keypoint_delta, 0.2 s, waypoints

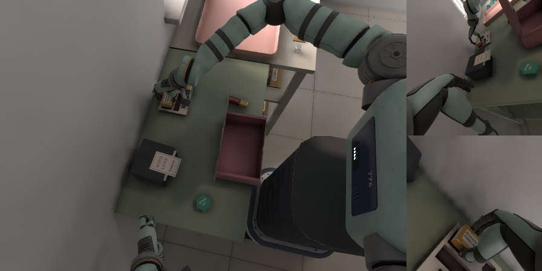R -143 774 441, 0 100 2, -98 0 21, 34, tips 13 15 104, 18 61 105, 3 61 105. L -134 686 -18, 0 100 0, 38 0 -92, 81, tips 13 10 103, 18 -89 104, 3 -90 105. Base. Camera 819, -1 93 36, 100 2 0

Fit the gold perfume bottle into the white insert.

R498514499486500501514500495t501509498i500495499m500497499 L500501500501499500500499500 B500500500
